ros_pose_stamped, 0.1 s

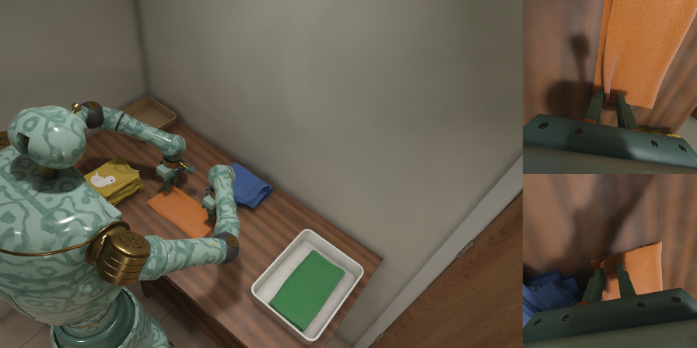R 490 -141 31, -18 -1 -98, -98 0 18, 24. L 481 87 32, -18 0 -98, -98 0 18, 24. Base. Camera -138 -698 1249, 57 34 -75, 61 -78 10
right_pose: {position: {x: 0.4899, y: -0.1408, z: 0.0306}, orientation: {x: 0.704, y: -0.704, z: -0.062, w: 0.066}}
right_gripper: {position: 0.0242}
left_pose: {position: {x: 0.4806, y: 0.0865, z: 0.0316}, orientation: {x: 0.706, y: -0.703, z: -0.062, w: 0.065}}
left_gripper: {position: 0.0235}
base: {forward: 0.0000, left: 0.0000, turn_left: 0.000}

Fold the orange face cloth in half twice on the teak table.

right_pose: {position: {x: 0.4969, y: -0.1414, z: 0.0341}, orientation: {x: 0.706, y: -0.706, z: -0.043, w: 0.044}}
left_pose: {position: {x: 0.4884, y: 0.0865, z: 0.0351}, orientation: {x: 0.707, y: -0.704, z: -0.039, w: 0.044}}
base: {forward: -0.0001, left: 0.0000, turn_left: 0.000}
